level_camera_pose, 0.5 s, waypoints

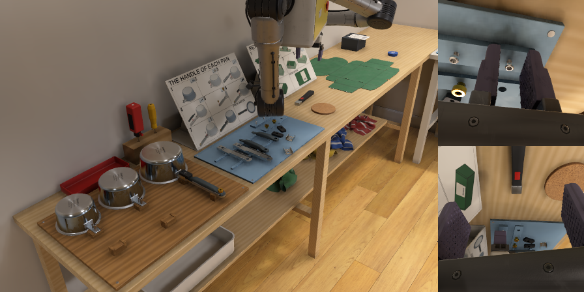R 399 683 1952, -6 99 -12, 91 0 -42, 94. L 189 835 1716, 0 100 0, 66 0 75, 23. Base. Camera 865, -2 51 86, 100 4 0
R600671738494599488591500458094 L547709679500600500566500575023 B500500500

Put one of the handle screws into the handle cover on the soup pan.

L547710679500600500566500575000
